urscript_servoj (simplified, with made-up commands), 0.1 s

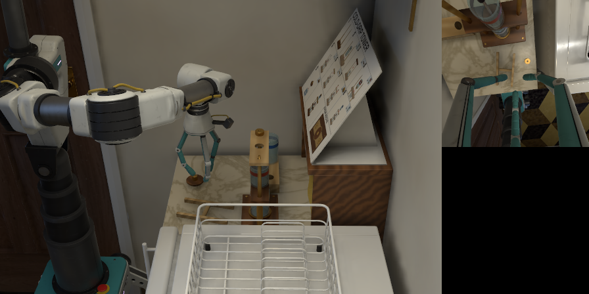R joints 112 38 -114 106 -79 75 12, 471 -95 186, 0 0 -100, -62 -79 0, 42, tips 0 -28 199, 23 13 199, -23 14 199. Torso joints 323. Base. Camera 648 -1399 1134, -8 83 -55, 100 6 -4
servoj([1.9603, 0.6677, -1.9826, 1.8557, -1.3747, 1.3082, 0.2015])
rq_move(194)
set_thumb([0.000, -0.028, 0.199])
set_index([0.023, 0.013, 0.199])
set_middle([-0.023, 0.014, 0.199])
set_torso([0.323])
set_base([0.000, 0.000, 0.0000])

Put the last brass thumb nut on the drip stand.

servoj([1.8589, 0.7077, -2.0244, 1.8262, -1.4799, 1.2425, -0.0561])
rq_move(195)
set_thumb([0.000, -0.027, 0.199])
set_index([0.024, 0.013, 0.199])
